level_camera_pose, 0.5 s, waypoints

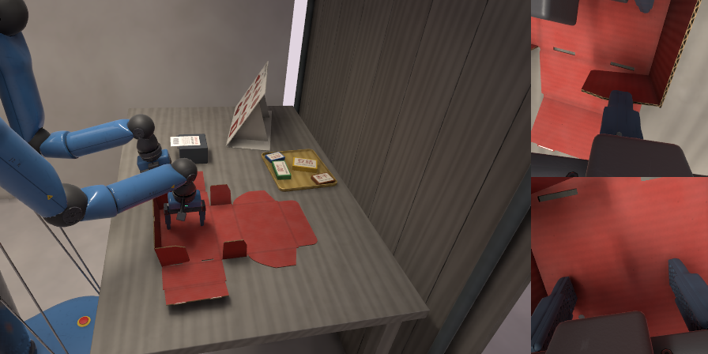R -190 826 944, -4 98 17, 97 0 25, 93. L -270 749 1022, 22 97 6, -94 22 -24, 0. Base. Camera 843, 4 56 83, 100 -8 0
R452706486496598517597500525093 L432687506522597506406522476000 B500500500

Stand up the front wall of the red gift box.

R452709485496598517597500525094 L438691507519598505405519476000
